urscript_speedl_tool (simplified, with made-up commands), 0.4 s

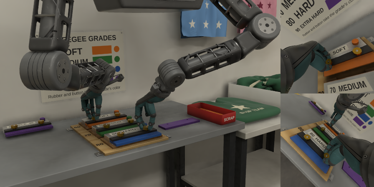R 11 334 1016, 0 100 0, -72 0 70, 17, tips 14 30 124, 24 61 125, 6 64 125, -10 43 55. L -198 334 1160, 0 100 0, 66 0 -75, 20, tips 15 -30 125, 24 -64 126, 6 -64 125, -10 -40 66. Base. Camera 1236, -1 21 98, 100 3 0

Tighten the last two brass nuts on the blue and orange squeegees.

right: speedl(in_tool([0.000, 0.001, 0.002, 0.00, 0.01, -1.65]), a=5)
right: rq_move(180)
right: set_thumb([-0.002, -0.023, 0.003])
right: set_index([0.001, 0.018, 0.002])
right: set_middle([0.000, 0.020, 0.002])
right: set_ring([0.000, 0.000, 0.000])
left: speedl(in_tool([0.003, -0.001, 0.002, 0.02, 0.01, 1.65]), a=5)
left: rq_move(246)
left: set_thumb([0.001, -0.012, -0.004])
left: set_index([-0.002, 0.007, -0.001])
left: set_middle([0.000, 0.005, 0.000])
left: set_ring([0.000, 0.000, -0.011])
set_base([0.000, 0.000, 0.000])
